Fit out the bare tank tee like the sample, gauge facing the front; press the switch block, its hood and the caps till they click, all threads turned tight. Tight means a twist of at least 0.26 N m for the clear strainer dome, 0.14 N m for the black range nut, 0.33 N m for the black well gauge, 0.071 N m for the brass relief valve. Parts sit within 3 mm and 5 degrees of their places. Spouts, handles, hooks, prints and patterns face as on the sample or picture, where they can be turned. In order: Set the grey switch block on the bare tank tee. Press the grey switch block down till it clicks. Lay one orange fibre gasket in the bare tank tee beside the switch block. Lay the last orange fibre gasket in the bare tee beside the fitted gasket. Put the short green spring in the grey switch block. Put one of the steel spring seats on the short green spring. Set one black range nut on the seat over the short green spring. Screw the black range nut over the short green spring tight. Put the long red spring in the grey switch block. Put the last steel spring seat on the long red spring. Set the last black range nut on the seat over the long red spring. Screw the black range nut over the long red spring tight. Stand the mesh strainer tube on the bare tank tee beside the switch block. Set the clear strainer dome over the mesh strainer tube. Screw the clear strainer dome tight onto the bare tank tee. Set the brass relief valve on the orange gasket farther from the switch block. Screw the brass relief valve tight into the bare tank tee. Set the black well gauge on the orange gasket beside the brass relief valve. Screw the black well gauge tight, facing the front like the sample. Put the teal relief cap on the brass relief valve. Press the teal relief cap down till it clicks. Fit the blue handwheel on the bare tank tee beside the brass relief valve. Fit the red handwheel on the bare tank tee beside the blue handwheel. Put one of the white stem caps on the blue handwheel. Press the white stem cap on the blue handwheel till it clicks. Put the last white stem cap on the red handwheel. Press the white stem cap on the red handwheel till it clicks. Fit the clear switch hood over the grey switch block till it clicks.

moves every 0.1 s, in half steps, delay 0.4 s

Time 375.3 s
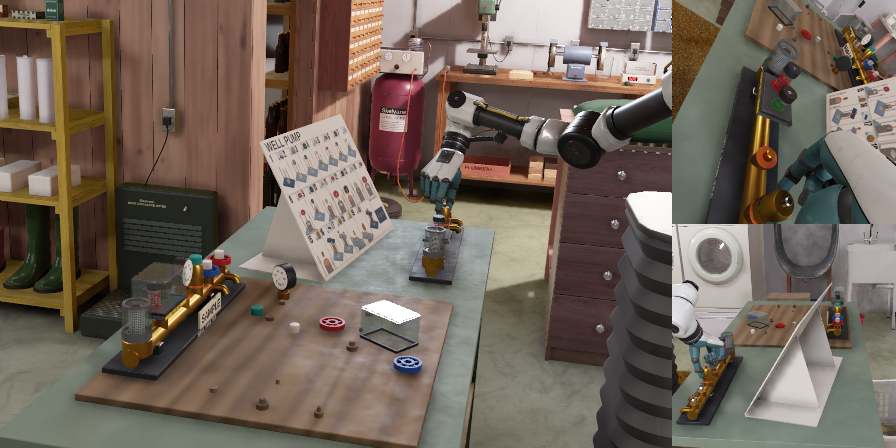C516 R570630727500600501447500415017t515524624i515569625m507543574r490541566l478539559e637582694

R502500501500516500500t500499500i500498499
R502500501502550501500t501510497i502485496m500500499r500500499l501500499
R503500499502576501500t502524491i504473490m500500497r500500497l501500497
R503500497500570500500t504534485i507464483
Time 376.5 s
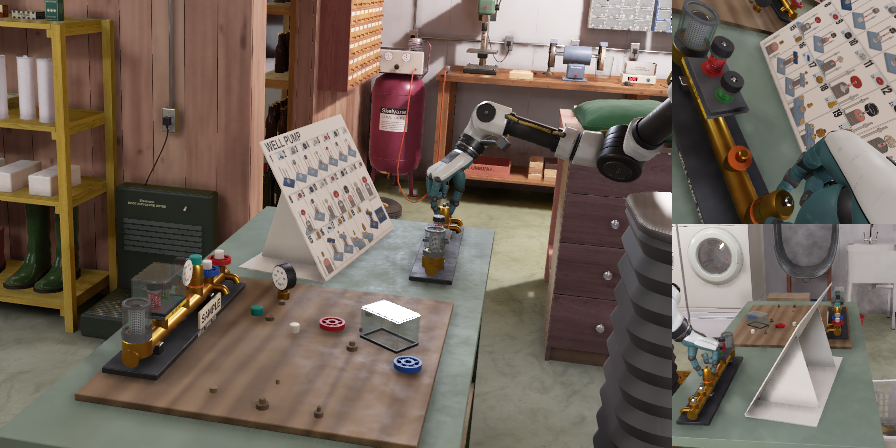C516 R570630727501600500407501462009t514530624i515565625m507543568r490541561l479540555e659589698

R501500496502578501500
R501500496500590500500m499501498r499501498l500501499
R501500496500600500500
R501500498500598500500
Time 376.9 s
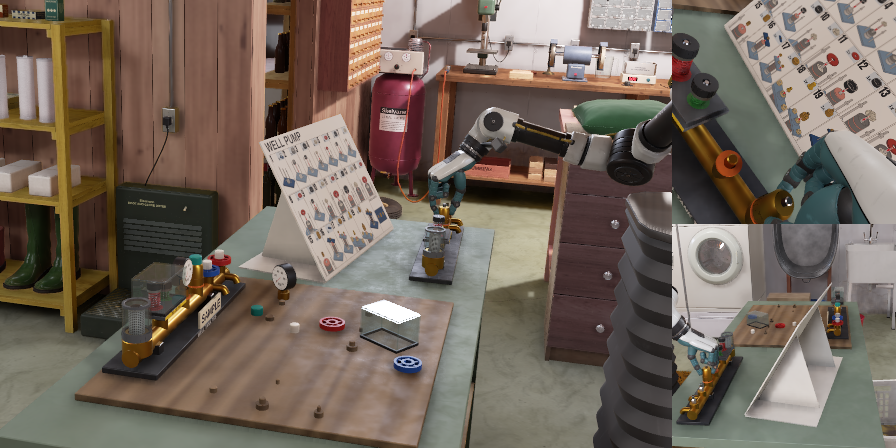C516 R570630727501600500401501487009t515530624i515564625m507544565r490541558l479541553e664590697

R501500498502580501500
R501500498500564500500
R501500498501556498500
R499500497501554498500
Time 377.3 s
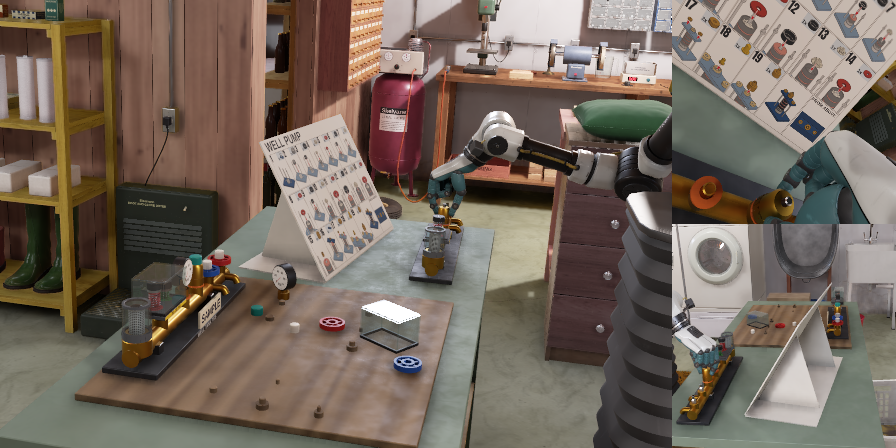C516 R570630727501600500413501549009t515530624i515565625m506544563r490542556l478542551e666599690

R499500497501554498500
R501500498500554500500
R501500498500554500500
R501498498501548498500
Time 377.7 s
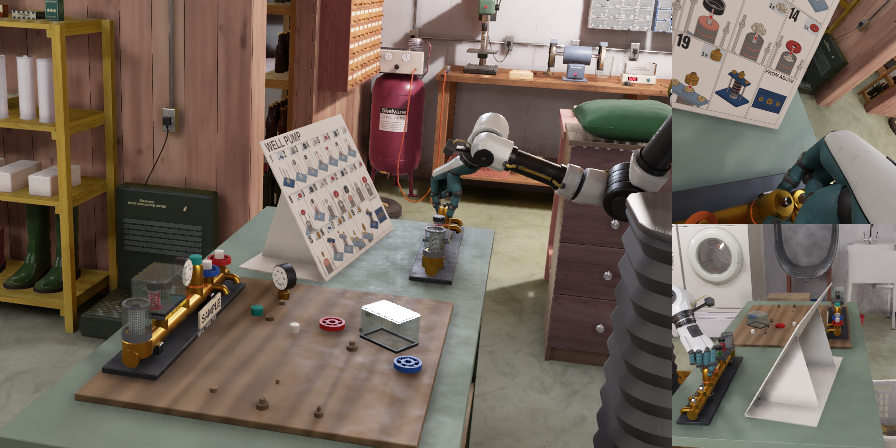C516 R570630727500600499439501579009t515530624i515564625m506544563r490542556l478542551e658605679

R499498497501536498500
R499498497502524501500
R501498498502518501500
R501498498500516500500
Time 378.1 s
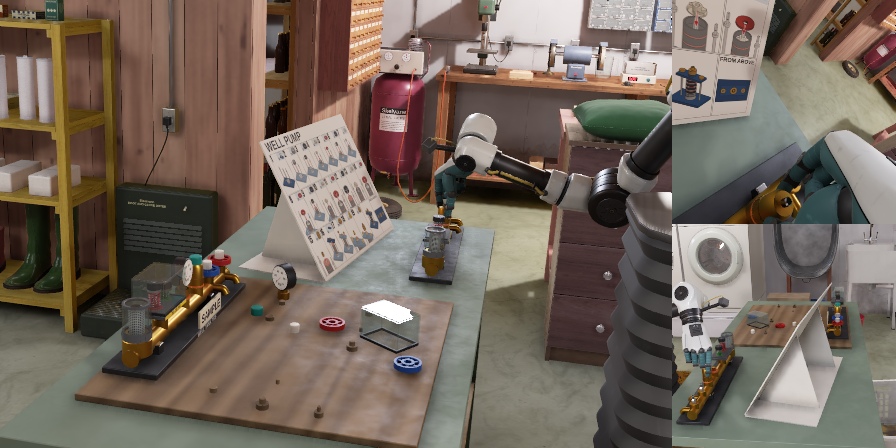C516 R570630727500600499477501597009t515530624i515564625m506544562r490542556l478542551e648607672

R501498498500518500500
R501500498500524500500
R501498498500538500500
R500498500500548500500
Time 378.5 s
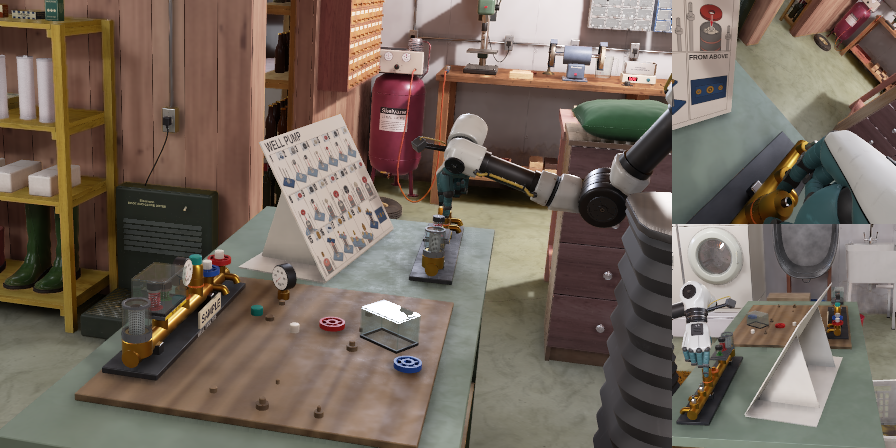C516 R570630727501600500494500600010t515530624i515564625m506544562r490542556l478542551e642606669

R500500500500552500500
R501498498500554500500
R501498498500554500500
R500498500500554500500
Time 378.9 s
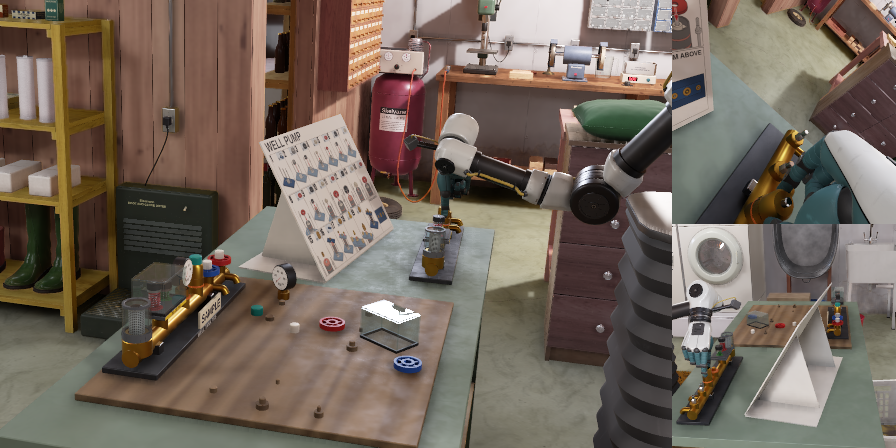C516 R570630727500600499516501599010t515530624i515564625m506544562r490542556l478542551e637605667

R500498500500556500500
R501498498500544500500
R501498498500524500500
R503498499500508500500
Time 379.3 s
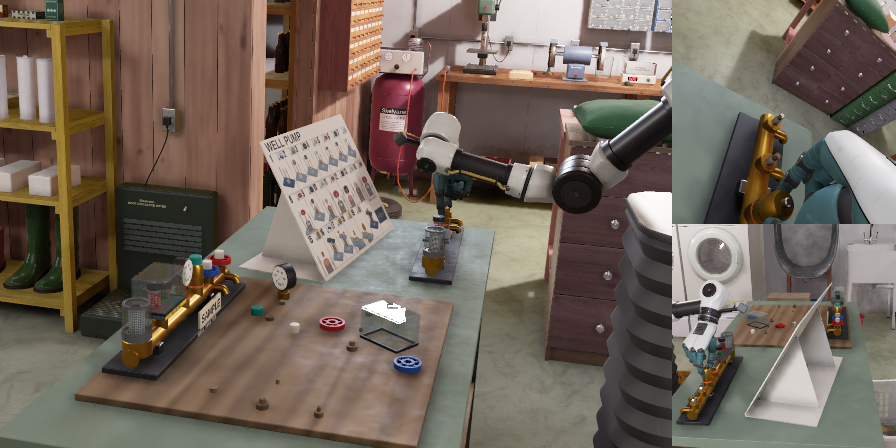C516 R570630727500600499551501586010t515529624i515564625m506544562r490542556l478542551e628599666

hold
hold
Rt503519494i503480493
R500498500502500501500t500502500i500498500
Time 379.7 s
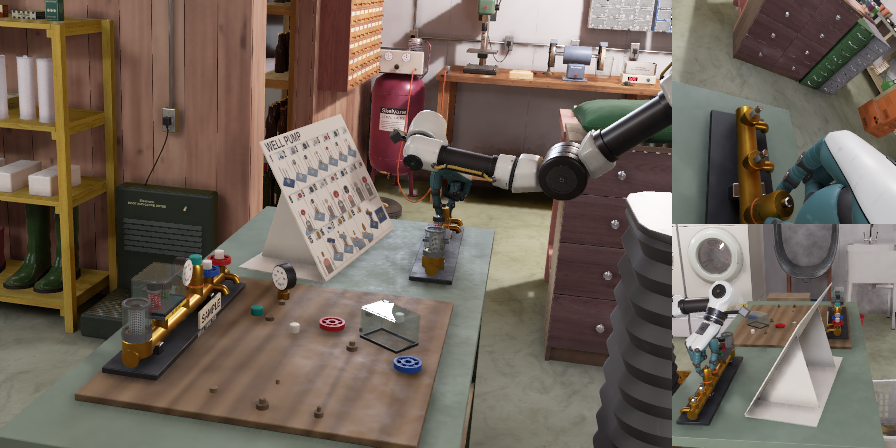C516 R570630727500600499570501571010t514530624i515564625m506544562r490542556l478542551e620593666

Rt500498500i500502500
R501500498502498501500t500497500i500504500
R501500498500490500500t500492500i500508500m500500502r500499502l500499501
R501502498500476500500t501492500i500508500m500499506r500499504l500498503
R503502499500442500500t501495500i500504500m500499509l501498506
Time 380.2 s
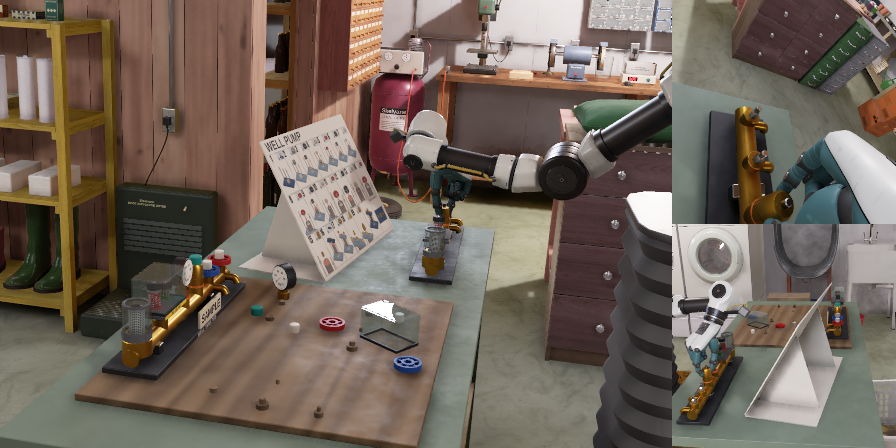C516 R570630727500600499571500571012t514528624i515565626m506544562r490542556l478542551e620593666

R503502497500408500500t501499500m500499507r500499506l500499504
R503500497500388500500t500501500m500500505
R503500497500384500500r500500504l500500502
R501500498500382500500m500500502r500500502
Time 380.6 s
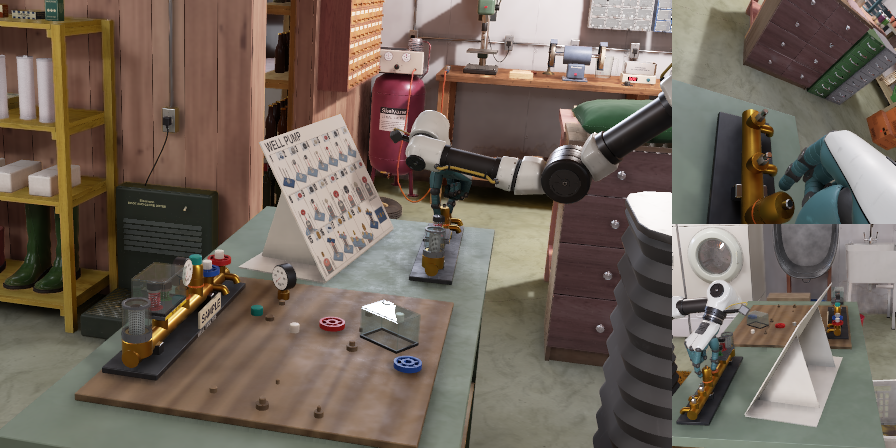C516 R570630727500600500565501576022t514521624i515572625m506544565r490541558l478541552e622594666

R501502498500380500500r500500502
R500502496499382502500l501500501
R500502496499384502500m500501501
R500500496499386502500
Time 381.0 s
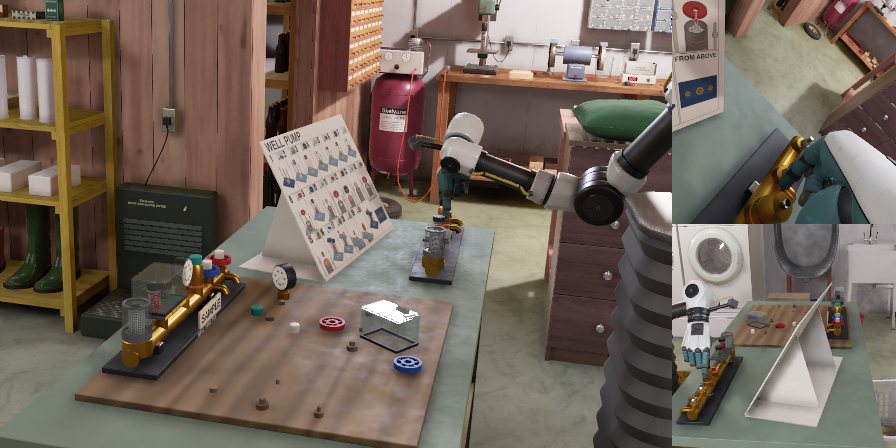C516 R570630727501600499490501600023t515520624i515573625m506543573r490540564l478540557e640605669

R501500498499392502500l500499501
R501500498497400501500
R500500500497404501500
R498500499497408501500
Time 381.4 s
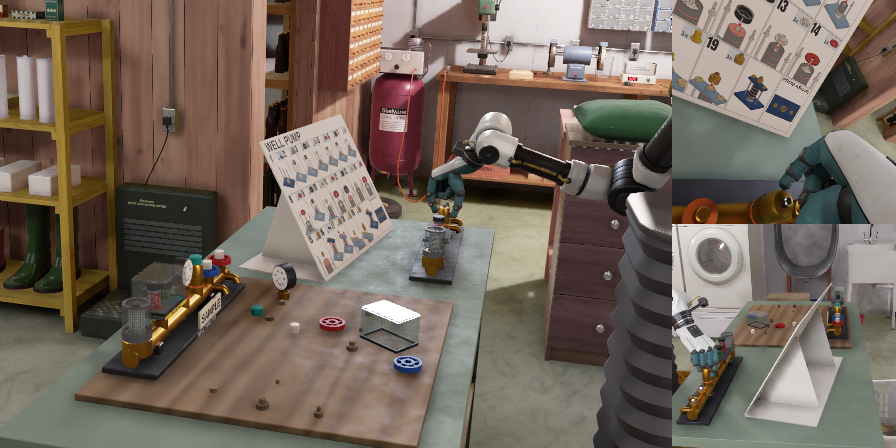C516 R570630727501600500420501560023t515521624i515573625m506543574r490540566l479540559e661604683

R499500502498410499500
R500500500498412499500
R498500499500412500500
R499500497499410502500
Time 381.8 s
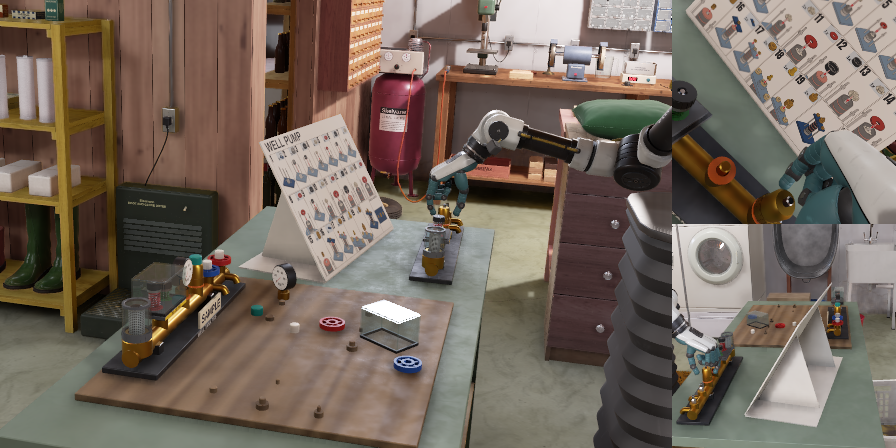C516 R570630727501600501400501495023t515521624i515573625m506544574r490540566l478539559e667593696

R499500497499416502500
R501498496500444500500
R502498494500474500500
hold
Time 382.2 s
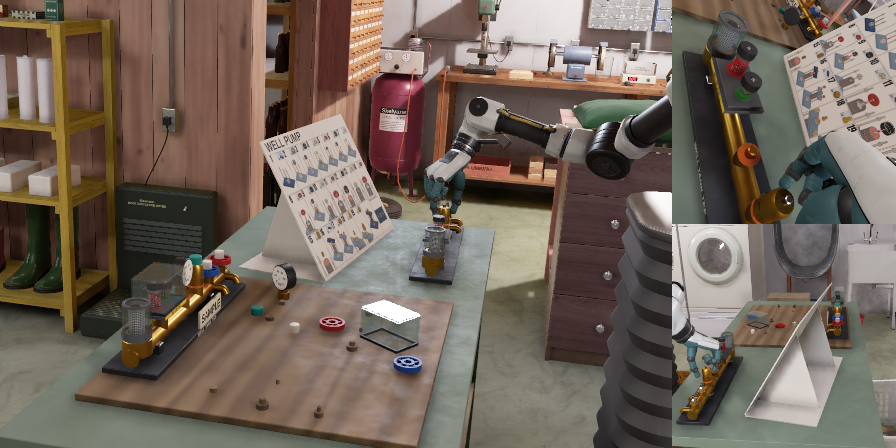C516 R570630727501600501422501438023t515521624i515573625m506544574r490540566l478539559e653587697

hold
hold
R501502498t500505500i500495500
hold
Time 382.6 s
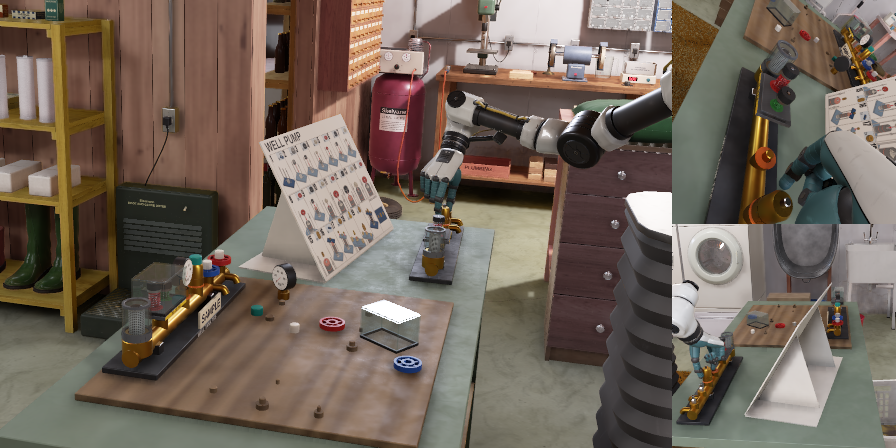C516 R570630727500600500447500415023t515521624i515573625m506544574r490540566l478539559e637582695

R501502498i500495500
Rt500504500i500495500
Ri500495500
R501500496502502501500t500504500i500495500
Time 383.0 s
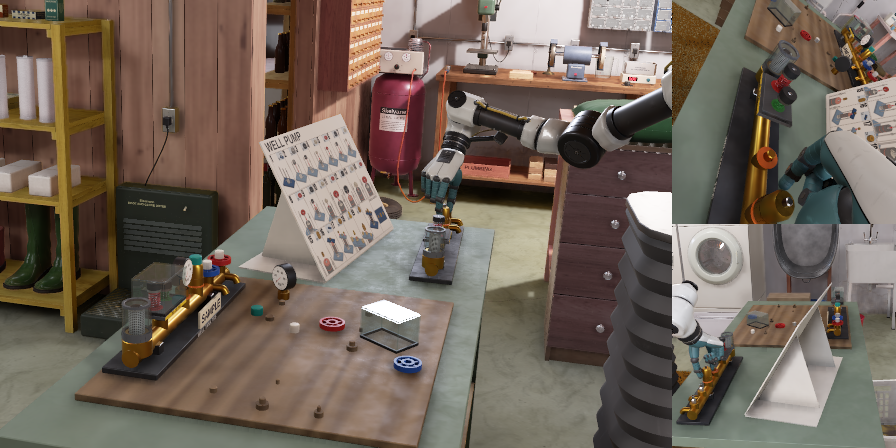C516 R570630727500600500446500416019t515523624i515571625m506544574r490540566l478539559e637582695

Rt500504500i500500499
R503502499500506500500t500505499i501493498
R503502499500524500500t502518494i503479493m500500498r500500498l501501498
R503500499500544500500t503530488i505467487m500500497r500500497
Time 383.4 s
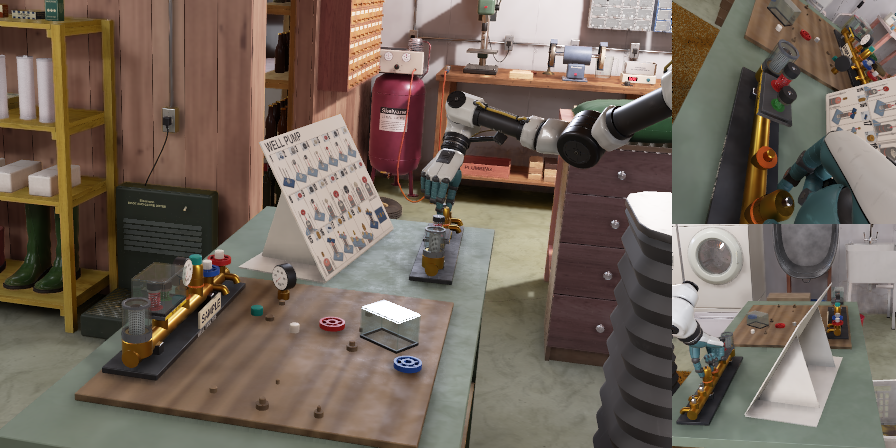C516 R570630727500600500446500416013t515527624i515567626m506544574r490540566l478539559e637581695

R503500499500556500500t504534485i506465484m500500497l501501497
R503500499500560500500i506465483m500500497r500500497
R503500499500560500500m500500497r500500497l500500498
R503500499500560500500m500500497l500500498
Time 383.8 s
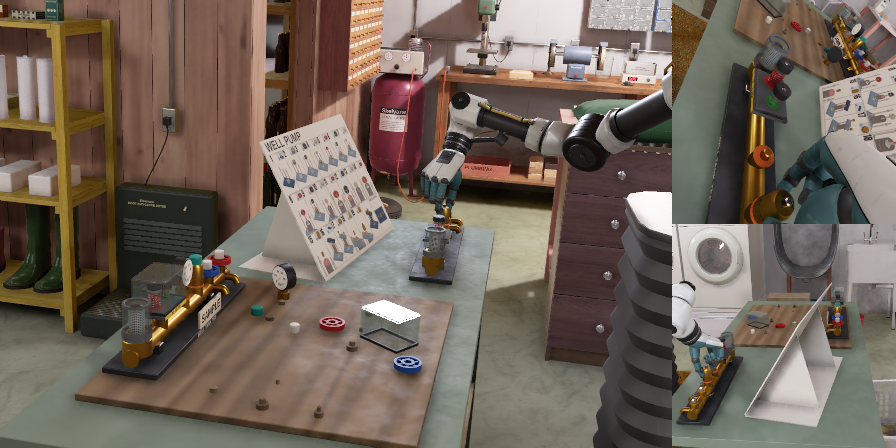C516 R570630727500600500440500420011t515529624i515565625m506544574r490540565l478539559e640583695

R503500499500560500500m500500497r500500497l500500498
R503500499502562501500
R501500496502562501500t505533485m500500497r500501497l500501498
R501500498500560500500
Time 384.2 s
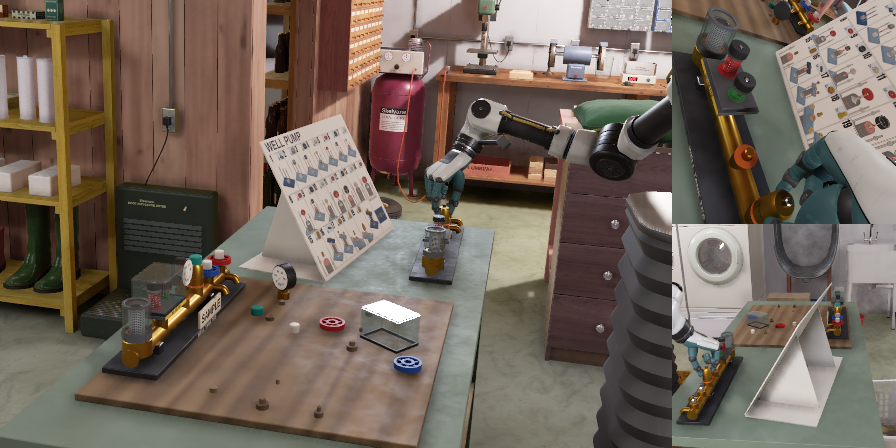C516 R570630727501600500411500454009t515530624i516564625m506544569r490540561l479540555e655588697

R501500498500560500500m500500497r500501498l500501498
R501500498500560500500
R501500496502560501500
R501500498500560500500m500501499r500501499l500501499
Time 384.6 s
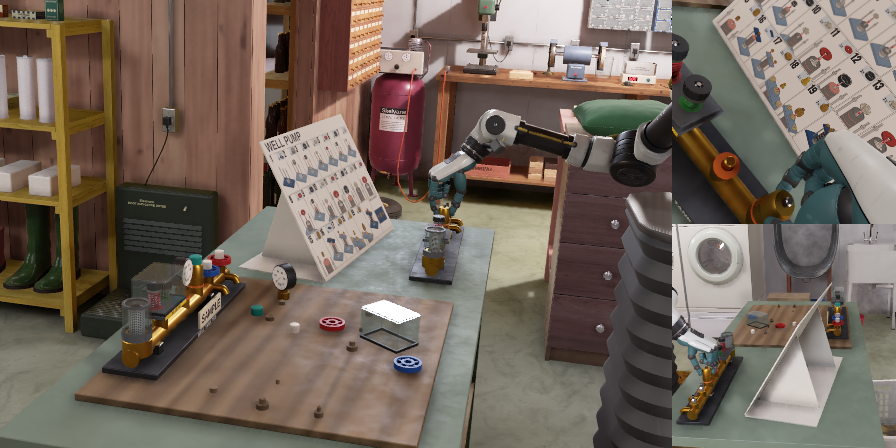C516 R570630727500600500401500489009t515530624i516564625m506544567r490540559l478540553e666591697

R501500498500560500500
R501498498501560498500
R501498498501560498500r499502499
R501500498500560500500
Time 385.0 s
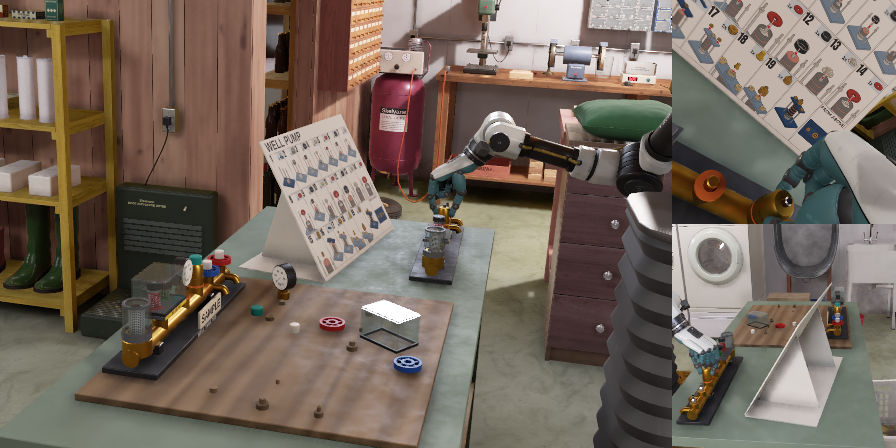C516 R570630727500600500405500530009t515530624i516564625m506544564r490541557l478541552e668597692

R501500498500560500500
R501498498501558498500
R501498498501544498500
R501502498500480500500
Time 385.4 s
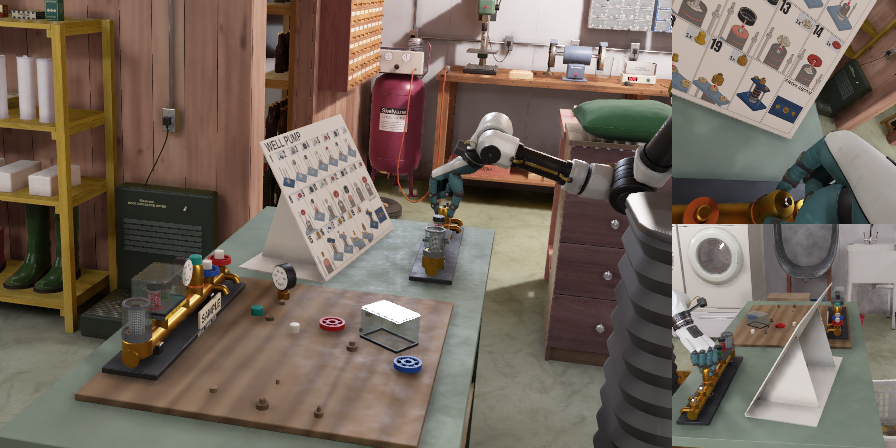C516 R570630727500600499429501570010t515530624i516564625m506545563r490543556l478542551e662603683

hold
Rt508535485i506467484
hold
hold
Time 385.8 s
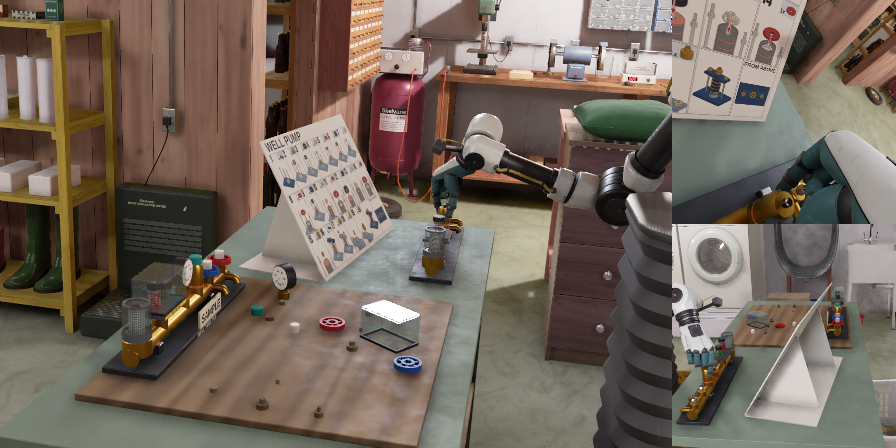C516 R570630727500600499455501589010t513530624i516564625m506545563r489543556l478542551e653607675

R501500496500508500500
R501500496500514500500
R501500498500512500500
hold
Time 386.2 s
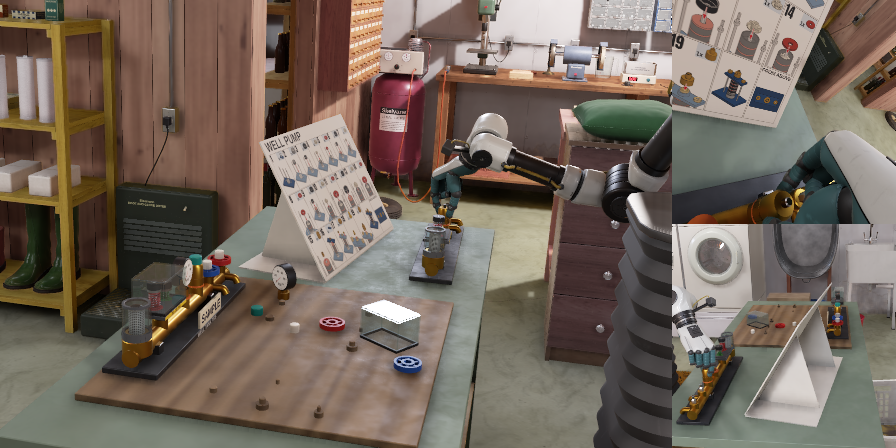C516 R570630727500600499442501581010t516529624i515564625m506545563r489543556l478542551e657606678

hold
R501500496500516500500
R501500496500530500500
R501500498502524501500
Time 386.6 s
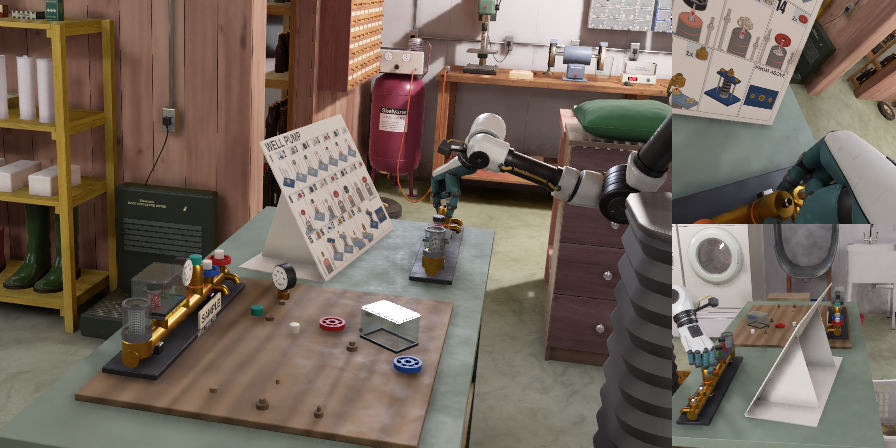C516 R570630727500600499447501585010t515529624i515564625m506545563r489543556l478542551e655606677

R501500496502512501500
hold
R503500499
hold
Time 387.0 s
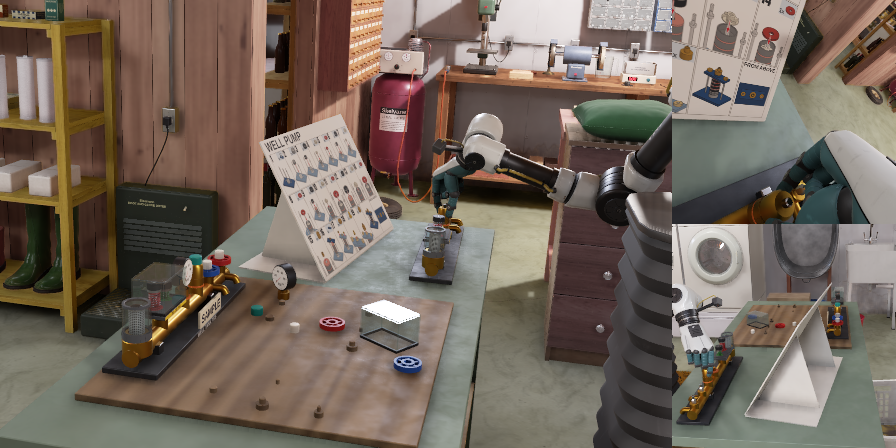C516 R570630727500600499458501591010t513530624i515564625m506545563r489543556l478542551e653607675

Rt505518494i503482494
R503500499500500500500t500501500i500500501
R503492499t500498500i500502500
R503476499t500496500i499504500
R501450498t501494500i500505499m500500502r500499502l500499501
R499424497t502495500i500505499m500499507r501496504l501498505
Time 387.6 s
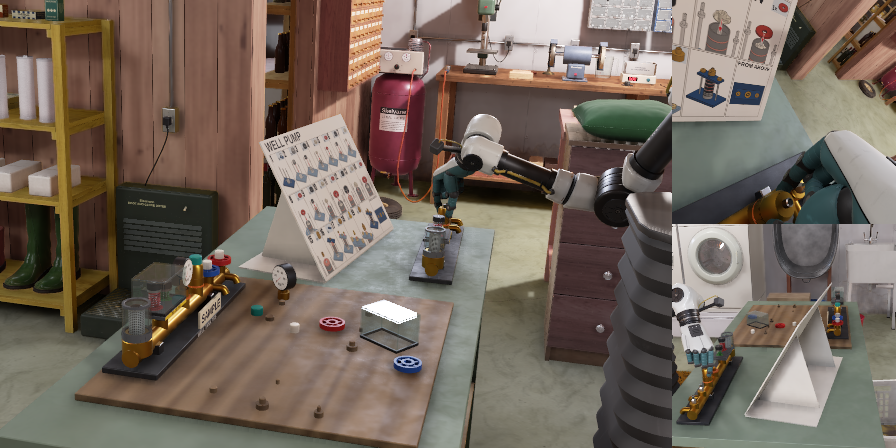C516 R570630727499600499460500592010t512529624i515564625m506545563r489543556l478542551e652607674

R499404497t502498500i500502500m500498508r500499505l500499503
R501394496m500499507r500499503l501498505
R501386498m500500505r500501504l500500503
R501386498500502500500m500500502r500500504l500500502
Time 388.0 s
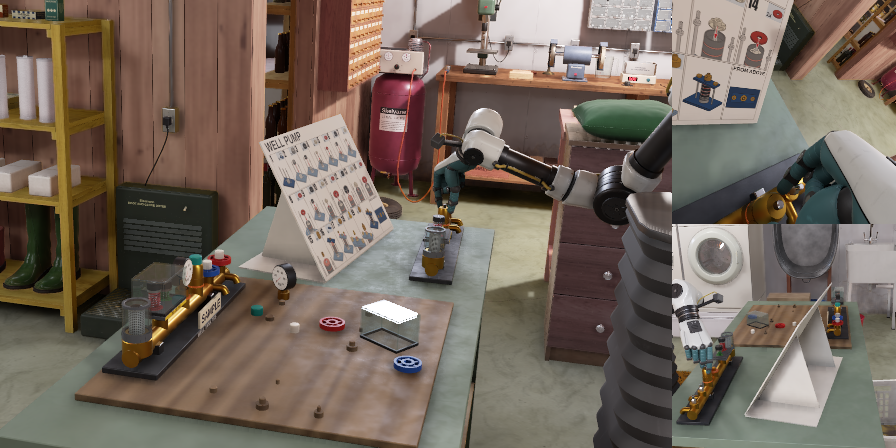C516 R570626727499600499460500592017t512525624i515568625m506545563r489543556l478542551e651606676

R496404500500510500500m500500502l500500502
R488428504501524498500r500500502
R477454508499536497500r500500502
R470468512501540498500l501500501
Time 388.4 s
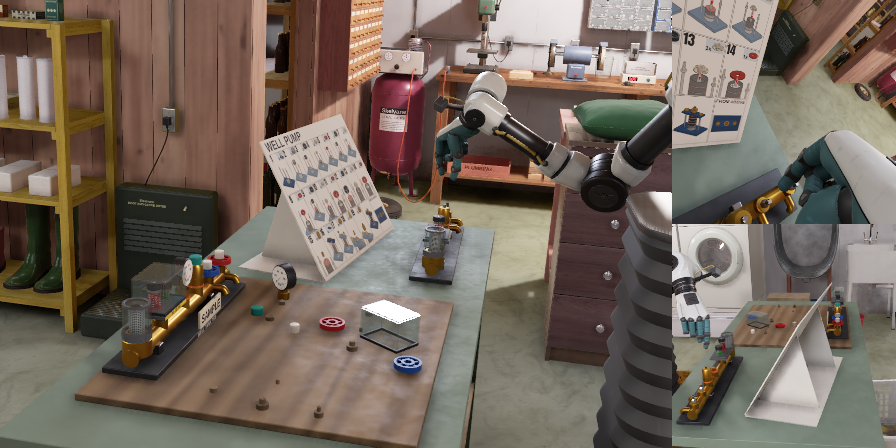C516 R570605727499600500460500592019t514523624i515571625m506543572r490541561l478540556e645600681

R469478514501536498500r500499501
R474486511501528498500l501499501
R484490507502518501500
R495496502502510501500
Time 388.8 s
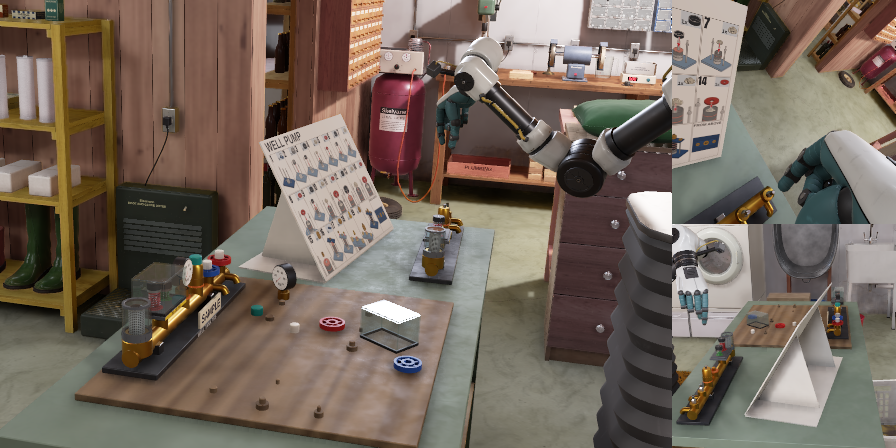C516 R568589729500600499474501596019t514523624i515571625m506543574r490541565l478540558e631593680

hold
R501502498500500500500
hold
hold
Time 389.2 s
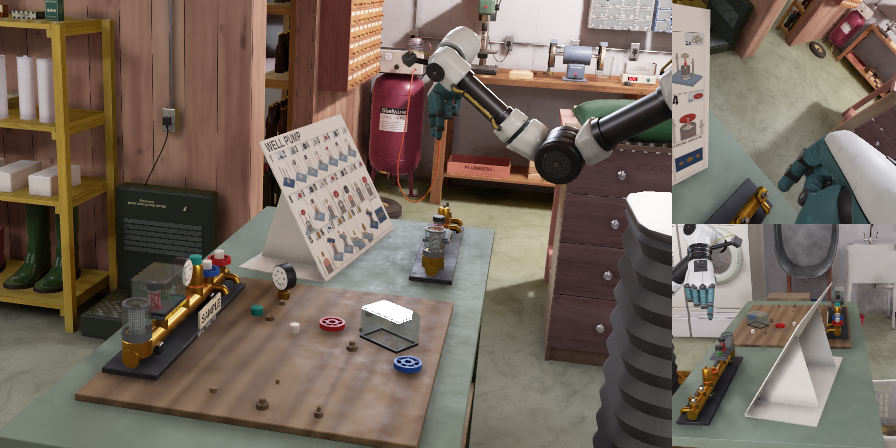C516 R562585731500600499494501600019t514523624i515571625m506543574r490540566l479539559e620586676

R501500496 B501500506
B502500517
B503500530
B504501541
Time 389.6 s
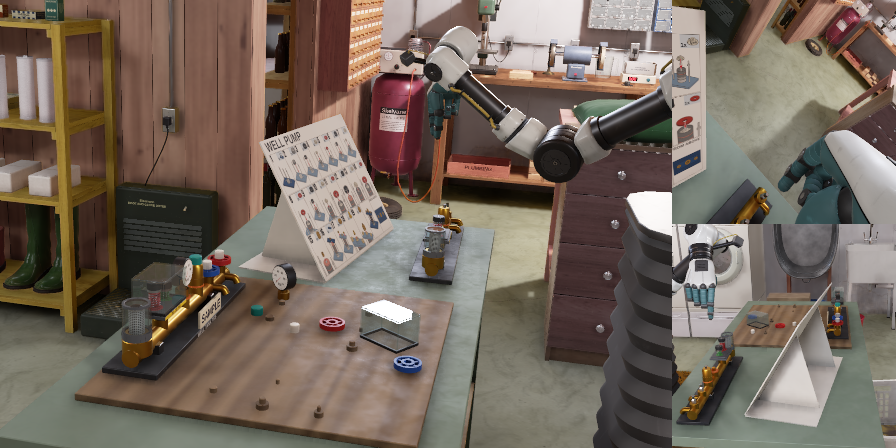C516 R562586732500600499495501600019t514523624i515571625m506543574r490540566l479539560e620586675

B505501551
B507501560
B507501567
B508502572
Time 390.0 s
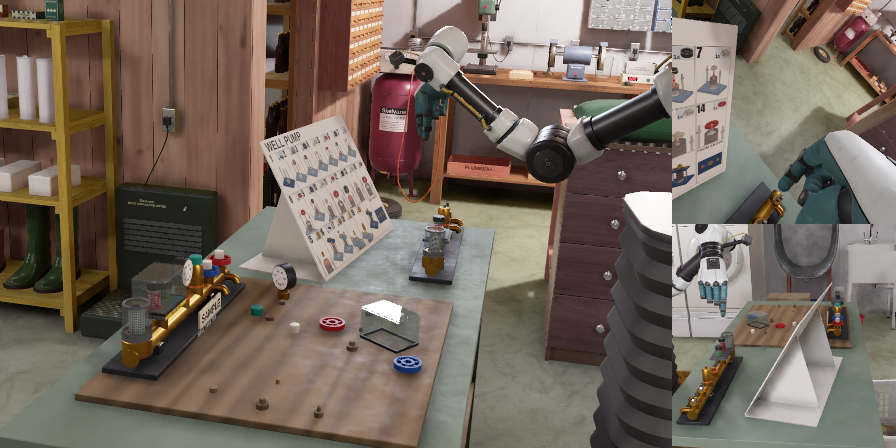C516 R555585726500600499490501600019t514523624i515571625m506543574r490540566l479539560e615586673

B508502575
B508502577
B508501575
B508501573
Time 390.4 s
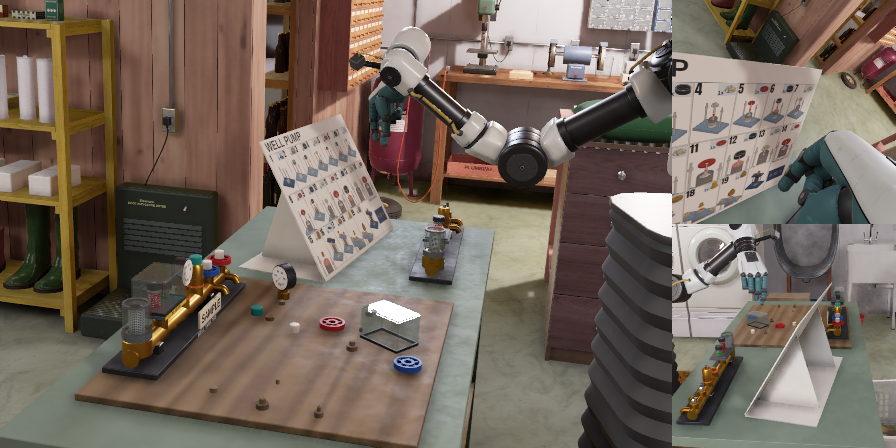C516 R525586700501600500470501595019t514523624i515571625m506543574r490540566l479539560e598586662

B507501567
B506502561
B506501553
B505501542
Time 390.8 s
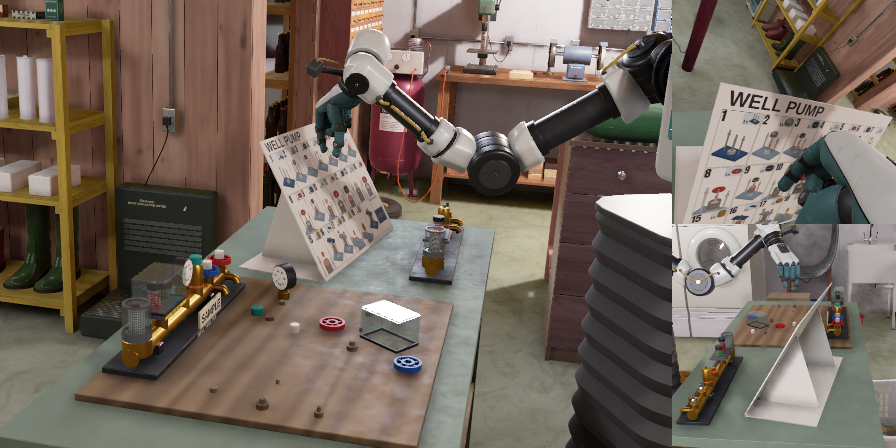C516 R500585664501600500449500586019t514523624i515571625m506543574r490540566l479539560e579586644

B503501532
B502500520
hold
hold
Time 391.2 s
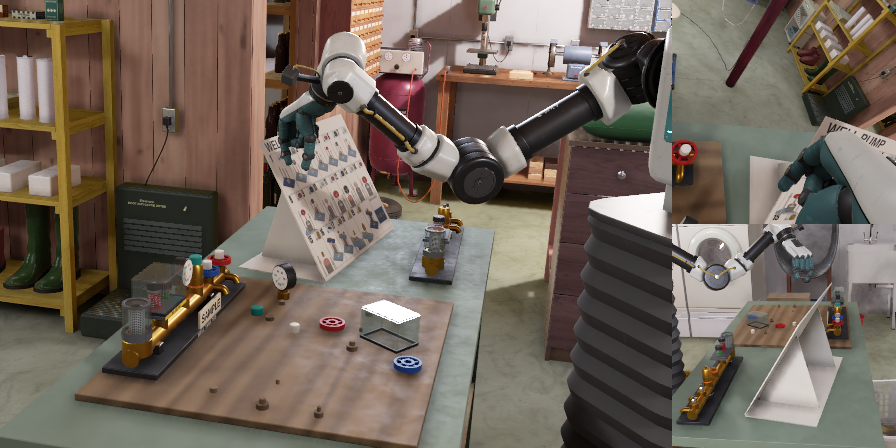C516 R488585637501600500436500577019t514523624i515571625m506543574r490540566l479539560e568586627

hold
hold
hold
R503524503t501493501i500506500
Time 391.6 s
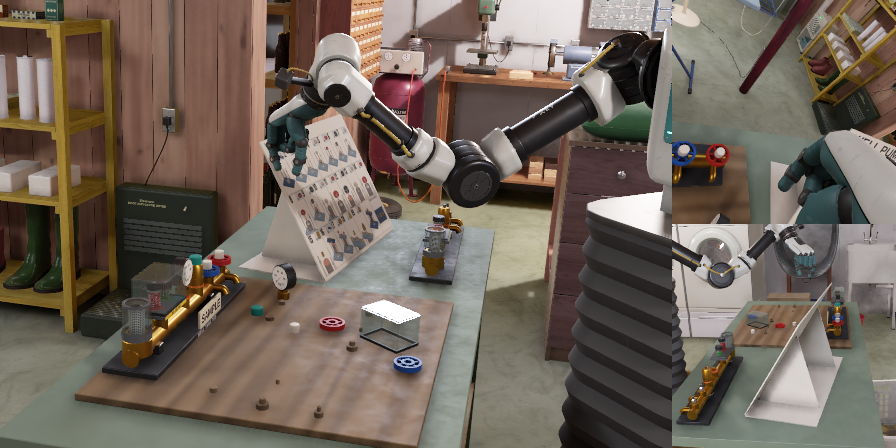C516 R484585624501600500431500572019t514523624i515571625m506543574r490540566l479539560e564586620

R503550508t501487501i500513500
R503578510500502500500
R502592505t500493500
R504602501
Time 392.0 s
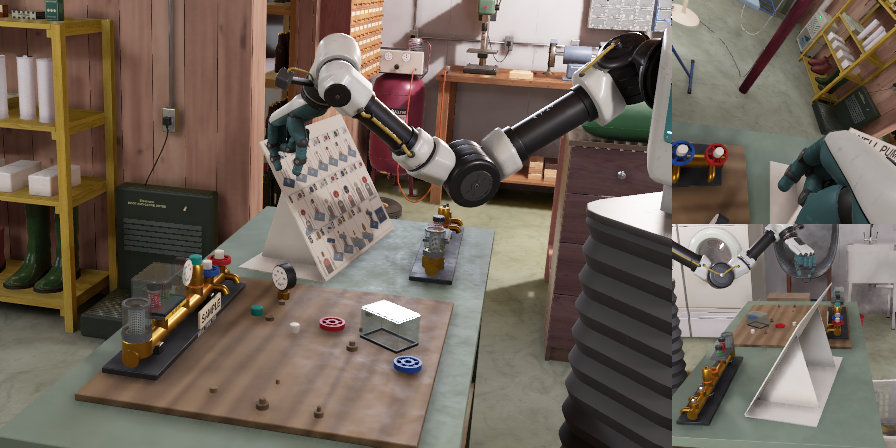C516 R484586625501600500431500572019t514523624i515571625m506543574r490540566l479539560e564586620

R504602500501502503500
R503602497
R503598499499502502500
R503580499500502500500
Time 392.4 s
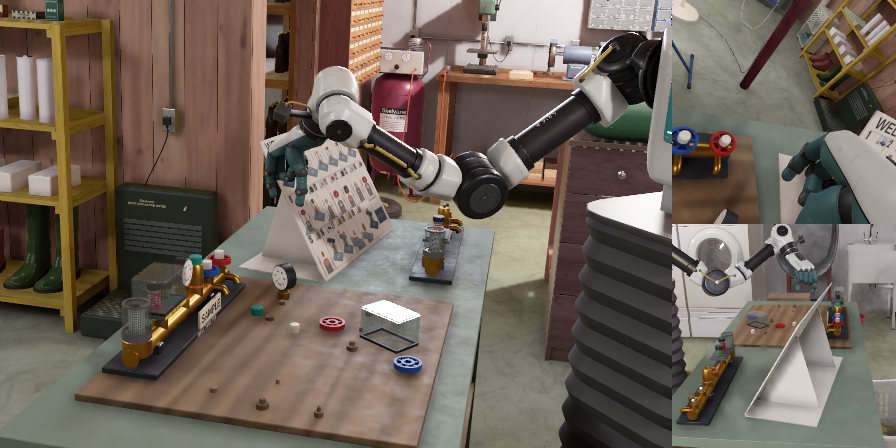C516 R484602627501600500432501573038t515511625i515583625m506543574r490540566l479539560e569592624

R504560501
R503534499
hold
hold
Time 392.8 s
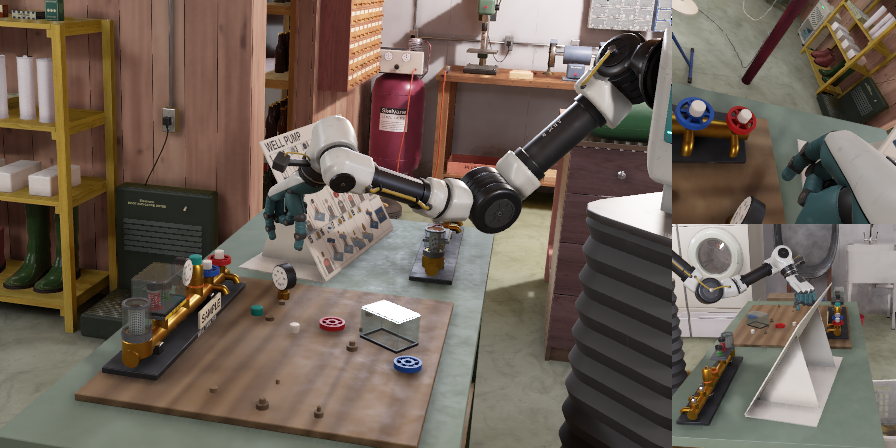C516 R484622626500600500432500574038t515510625i515584625m506543574r490540566l479539560e576599625

hold
hold
R504522501499498502500
R504544501
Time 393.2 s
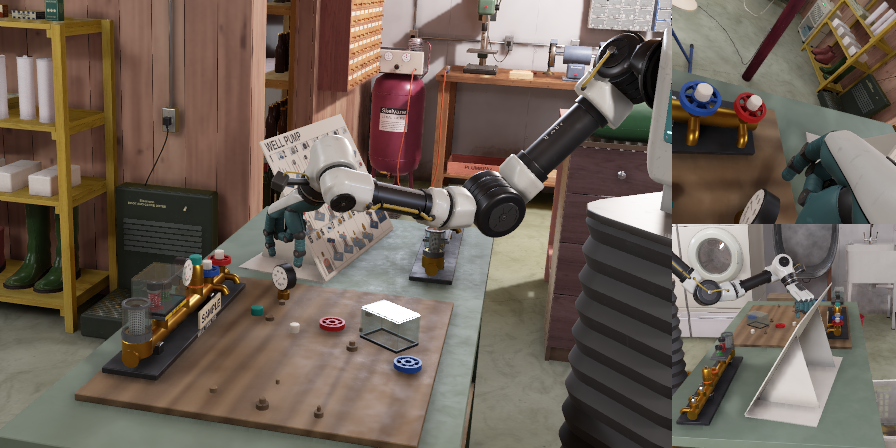C516 R484628627500600500433500574038t515510625i515584625m506543574r490540566l479539560e578601625

R504550501500498500500
R503538499
R503522499
hold
hold
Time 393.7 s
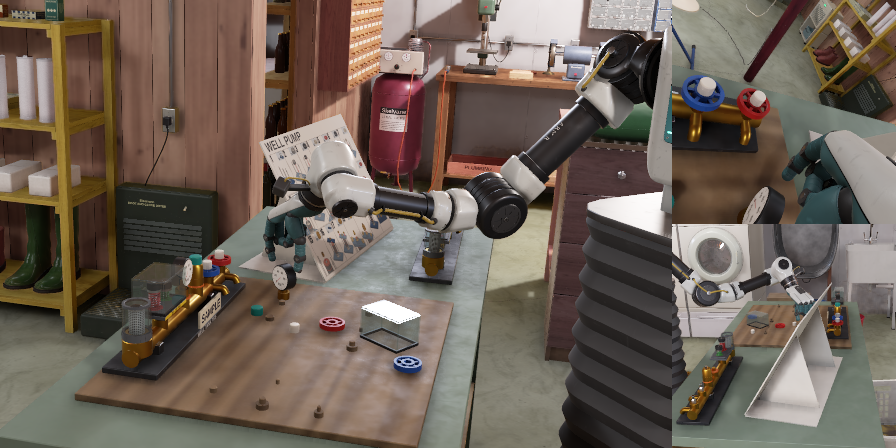C516 R484632627500600500432500573038t515510625i515584625m506543574r490540566l479539560e579602625

hold
Rt500507500i500495500
hold
Ri500495500
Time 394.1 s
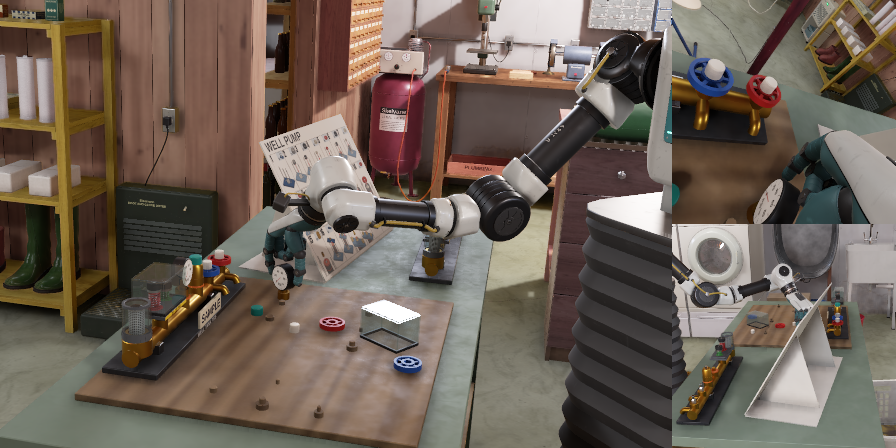C516 R484637627500600500432500573038t515510625i515584625m506543574r490540566l479539560e580603625

Rt500504500i500495500
Rt500503500i500495500
Rt500500499i500499500
Rt501509499i501491499m500500499r500500499l500500499
R503498499t502518497i502483497m500500497r500500497l500500497
R503484499t502523495i502478495l501500497
